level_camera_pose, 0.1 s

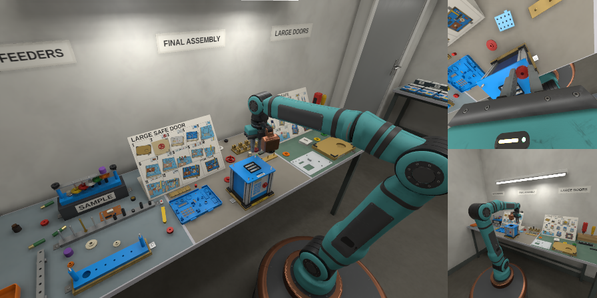R 153 575 849, 0 100 1, 94 0 33, 23. Base. Camera 771, 1 56 83, 100 -1 0
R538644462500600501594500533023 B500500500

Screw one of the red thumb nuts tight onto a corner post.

R538645461500600500594500534000
